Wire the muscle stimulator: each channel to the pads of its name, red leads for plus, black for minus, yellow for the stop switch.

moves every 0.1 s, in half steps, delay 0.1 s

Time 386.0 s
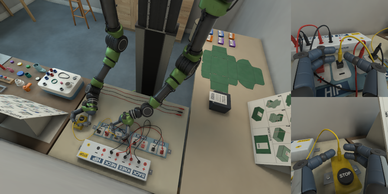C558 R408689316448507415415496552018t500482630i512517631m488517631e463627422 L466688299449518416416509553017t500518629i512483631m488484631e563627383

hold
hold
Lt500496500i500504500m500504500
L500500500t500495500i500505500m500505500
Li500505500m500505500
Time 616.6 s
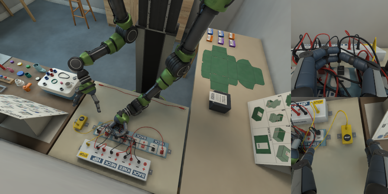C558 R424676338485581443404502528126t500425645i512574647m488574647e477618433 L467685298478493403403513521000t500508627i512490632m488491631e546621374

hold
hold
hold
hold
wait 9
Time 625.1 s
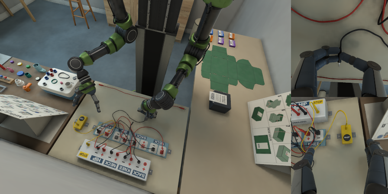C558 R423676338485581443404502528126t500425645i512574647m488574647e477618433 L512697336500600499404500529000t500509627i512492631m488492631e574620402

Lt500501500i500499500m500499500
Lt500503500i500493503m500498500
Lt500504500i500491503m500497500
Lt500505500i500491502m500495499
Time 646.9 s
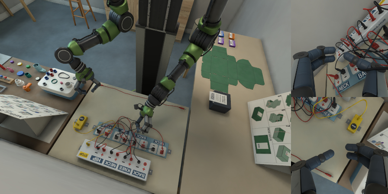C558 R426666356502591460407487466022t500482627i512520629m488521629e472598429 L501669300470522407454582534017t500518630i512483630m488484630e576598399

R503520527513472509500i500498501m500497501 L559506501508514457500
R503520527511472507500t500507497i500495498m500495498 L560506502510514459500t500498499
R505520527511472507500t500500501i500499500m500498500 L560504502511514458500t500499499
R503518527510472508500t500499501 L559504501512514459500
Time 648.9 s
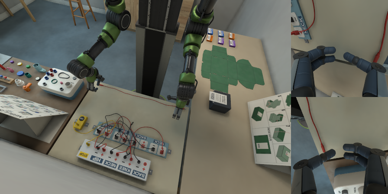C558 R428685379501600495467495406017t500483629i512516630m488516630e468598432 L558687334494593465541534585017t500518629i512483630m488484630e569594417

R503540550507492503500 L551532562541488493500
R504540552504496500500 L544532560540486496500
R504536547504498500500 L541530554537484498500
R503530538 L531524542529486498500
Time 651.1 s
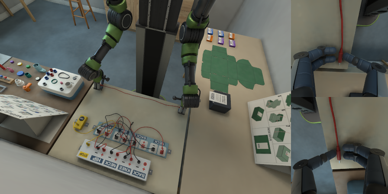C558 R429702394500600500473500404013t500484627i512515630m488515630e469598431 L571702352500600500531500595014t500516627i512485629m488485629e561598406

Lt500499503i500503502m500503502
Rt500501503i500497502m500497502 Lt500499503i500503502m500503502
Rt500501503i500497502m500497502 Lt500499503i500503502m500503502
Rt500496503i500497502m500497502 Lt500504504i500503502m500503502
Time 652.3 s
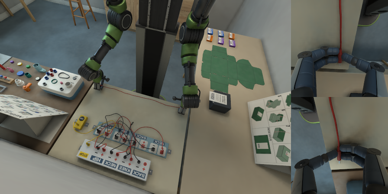C558 R429702393500600500473500404004t500488626i512509628m488509628e469598431 L570702352500600500531500595005t500513625i512491628m488491628e561598406

L498504501
R500502500 L498504501
L498502501
R500500500t500502500i500497499m500497499 L498500501t500498500i500502500m500502500
R500498500 L500498500
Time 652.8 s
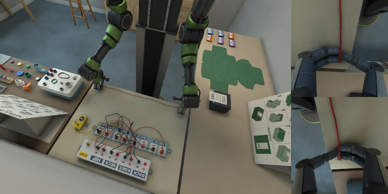C558 R429702393500600500473500404004t500488627i512509629m488510629e470598432 L570702352500600500531500595005t500513626i512491629m488491629e561598406

R500490500t500500501i500499500m500498500 L500492500m500503499
R501482497 L499482498t500497499
R496466482 L495466484i500503499
R491458468t500502499i500498499 L490458469
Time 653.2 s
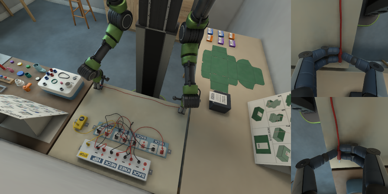C558 R429701393500600500473500404005t500487628i512509630m488509630e470598432 L570701351500600500531500595004t500513627i512491630m488491630e561598407

R491464470 L491466470m500503499
L496482482
R499494494i500499500 L499494494t500497499
Rt500503499
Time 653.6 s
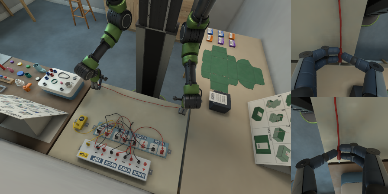C558 R428695389500600500473500404004t500487628i512508630m488509630e469598432 L569695347500600500531500595004t500512627i512492630m488491630e562598406

hold
Rm500498499
Ri500498499
R498502501 L501502502
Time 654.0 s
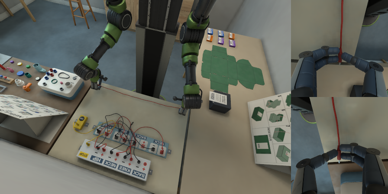C558 R428695389500600500473500404004t500488628i512509630m488509630e469598432 L569695347500600500531500595004t500512627i512492630m488491630e562598406

R498504501
hold
hold
R501500502
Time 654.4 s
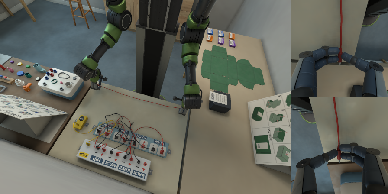C558 R428695389500600500473500404004t500488628i512509630m488509630e469598432 L569695347500600500531500595004t500512627i512492630m488491630e562598406

hold
hold
L500502500
hold
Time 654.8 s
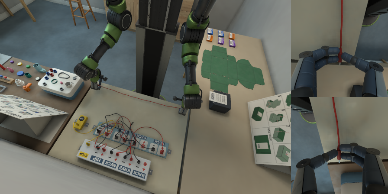C558 R428695389500600500473500404004t500488628i512509630m488509630e469598432 L569695347500600500531500595004t500512627i512492630m488491630e562598406

hold
hold
hold
R502496496498496501500t500503498i500498500 L496494493497502502500t500494497i500505498m500505498
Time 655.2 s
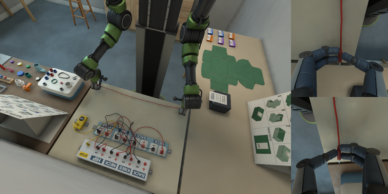C558 R428695389500600500473500404004t500488628i512509630m488509630e469598432 L569695347500600500531500595004t500512627i512492630m488491630e562598406

R505492490496492505500 L489490483494502506500t500488492i500510494m500510494
R512484478490482511500 L480484468489502509500t500482486i500515490m500516490
R518480468486476516500 L473480458486502511500t500482486m500516489
R522474463482470521500i500498499 L466474446481504514500t500484489i500515490
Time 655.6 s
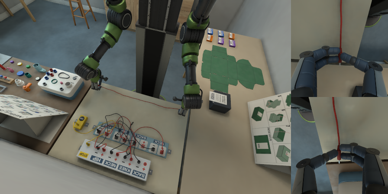C558 R428694387498600499475498403003t500488628i512509631m488509630e469598434 L568694345498600498532503595001t500510626i512493630m488492630e562598406

R523470457481468522500t500501501i500498499m500498500 L462470439478504518500i500516490
R525468454478468521500t500501501i500498499m500498500 L459468434477504519500m500516489
R526466448475468520500t500501503i500497501m500497502 L456466431477504519500i500516489
R529464444471470518500t500502502i500498501m500497501 L455466429477502519500
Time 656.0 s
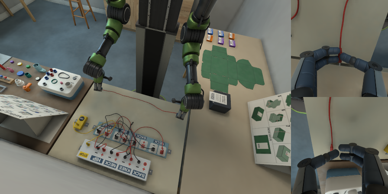C558 R432689379486598486496485401000t500491627i512506630m488507629e467596443 L561689334488598486533518593000t500509625i512493630m488493630e562598405

R531460440468472517500t500503502m500498501 L455466429479502520500
R529460441466476514500t500505498i500496498m500496498 L458470437481502519500
R521472461476486510500t500512490i500489493m500490493 L471480457488502515500
Rt500517485i500486490m500486490
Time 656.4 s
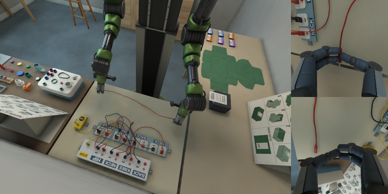C558 R436683370480593469513471405000t500493630i512504631m488504631e460593450 L554684323478594475532531590000t500509625i512493630m488493630e563599402

R504496495t500514488i500488492m500488492 L497496495
Rt500510493i500492495m500492495
Rt500503499i500497499m500497499
Rt500500501i500499500m500499500
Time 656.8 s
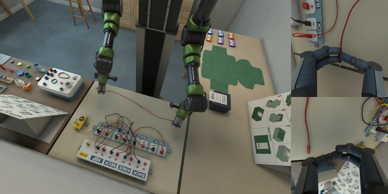C558 R438680366478589461518464408000t500498625i512500628m488500628e459593452 L551682319473592471531536588000t500509625i512493630m488493630e563599401

Rt500497502i500502502m500502502
Rt500496502i500503502m500503502
Ri500503501
hold
Rt500499500i500501500m500501500
R499500503502502499500t500498500i500502500m500502500 Lt500485490i500516488
R497502507505506497500t500494501i500507501m500507501
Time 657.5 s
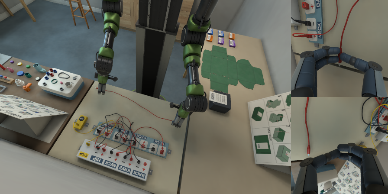C558 R438680366478589461518464408000t500493628i512504630m488504631e459593452 L551682319473592472531536588000t500509625i512493630m488493630e563599402

R492506514511512491500t500490502i500512501m500512501
R485512521515520486500t500490501i500511500m500512500
R482516528519526481500
R480518532522528479500m500504500
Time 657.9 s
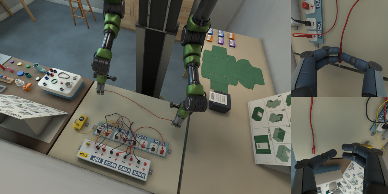C558 R436682369481593468509469405014t500484629i512515631m488515631e461594450 L551682319473592471531536588000t500509626i512493630m488493630e563599402

R479518534525530480500t500499500i500501500m500501500
R478518533527530479500
R477520535527530479500
R476520534525530480500
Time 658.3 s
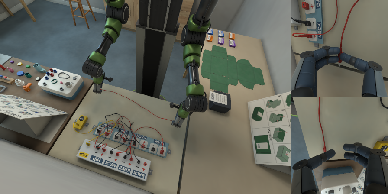C558 R433685375489598485488483402018t500482629i512516631m488517631e466596442 L551682319473592472531536588000t500509626i512493630m488493630e563599402

R476528536522526482500
R475536539518520484500
R476540541512514490500
R479538534 Lt500485491i500517487m500517488
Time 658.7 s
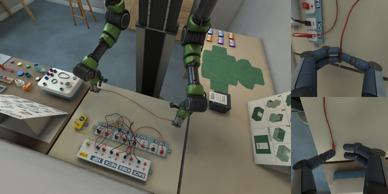C558 R430690381498600497474496403018t500482629i512516631m488517631e467598433 L551682319473592472531536588000t500509626i512493630m488493630e563599402

R487528525
hold
hold
hold
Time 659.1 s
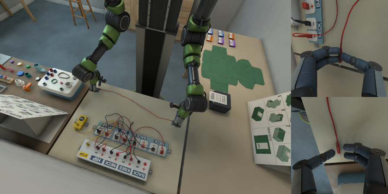C558 R427695385500600500471500404018t500482629i512516631m488517631e467599430 L551682319473592472531536588000t500510626i512493630m488493630e563599402

hold
hold
hold
R500498500
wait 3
R499512503500496500500
R499526503500494500500
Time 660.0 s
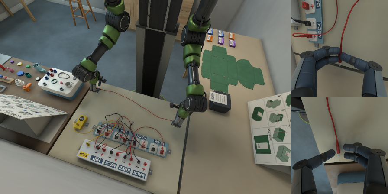C558 R427695385500600500471500404018t500482629i512516631m488517631e467599430 L551682319473592472531536588000t500510626i512493630m488493630e563599402

R500532504
R500528504
R501526502
R500526500 Lt500486492i500517486
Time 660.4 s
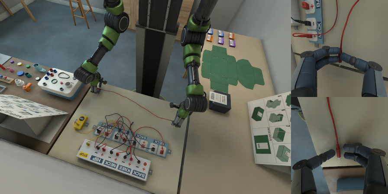C558 R427700386500600500474500404018t500482629i512516631m488517631e466599428 L551682319473592472531536588000t500510626i512493630m488493630e563599402

R500522500
R500518500t500500501
Rt500503501i500495500m500495500
Rt500502502i500496501
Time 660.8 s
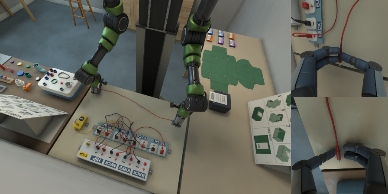C558 R427702386500600500474500404017t500482627i512516630m488517630e464599426 L551682319473592471531536588000t500510626i512493630m488493630e563599402

Rt500502502i500496501
Rt500502502i500496501m500496501
Ri500496501m500496501 L497498499
Ri500496501
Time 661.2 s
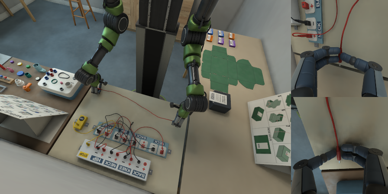C558 R427702386500600500474500404010t500485627i512512629m488512629e464599426 L551682319473592471531536588000t500510626i512493630m488493630e563599402

Rt500502503i500496501m500496501
hold
Rt500497502i500499501m500502501
Rt500498501m500501500
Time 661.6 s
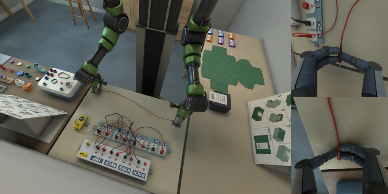C558 R427702385500600500474500404005t500487627i512508630m488509630e464599426 L551682319473592471531536588000t500510626i512493630m488493630e563599402

Rt500501500i500499499m500499499
Rt500502500i500498499m500498499
R499512503i500498500m500498500
R499506503
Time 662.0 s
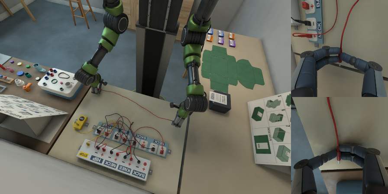C558 R427702385500600500474500404005t500486626i512508628m488508628e464599426 L551682319473592471531536588000t500510626i512493630m488493630e563599402

R499504503
R499502503 Lt500486493i500517485m500517487
R499500503
R499498503
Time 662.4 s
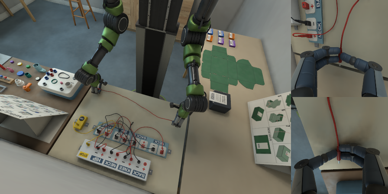C558 R427702385500600500474500404004t500487626i512508629m488508629e465599427 L551682319473592472531536588000t500510626i512493630m488493630e563599402

hold
R501496502t500503500i500498499m500497499
R501492502t500503499
R501484502i500497499
R497472492t500503499
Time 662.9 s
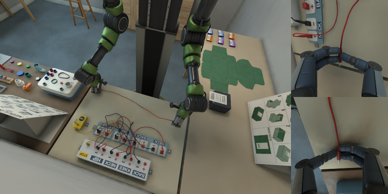C558 R427702385500600500474500404004t500487627i512508629m488508630e465599427 L551682319473592472531536588000t500510626i512493630m488493630e563599402

R493458474
R490460466m500497499
R493472474t500502499i500498499m500498499
Rt500501500 L500500500
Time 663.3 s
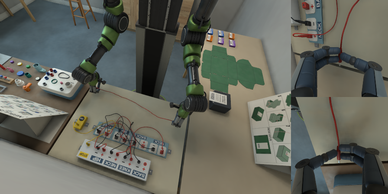C558 R426697383500600500474500404004t500487628i512507630m488508630e465599427 L551682319473592472531536588000t500510626i512493630m488493630e563599402

hold
hold
hold
hold
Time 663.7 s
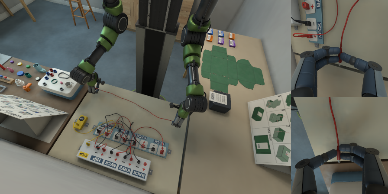C558 R425694381500600500474500404004t500486628i512507630m488508630e464599427 L551682319473592472531536588000t500510626i512493630m488493630e563599401

hold
R499502503 Lt500487494i500518484
hold
hold
R501500502
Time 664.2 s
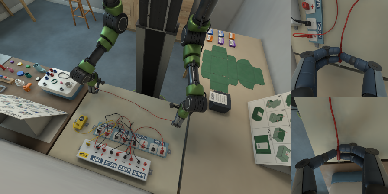C558 R425695381500600500474500404004t500486628i512507630m488508630e464599427 L551682319473592472531536588000t500510626i512493630m488493630e563599401

hold
hold
Rt500502499
hold
hold
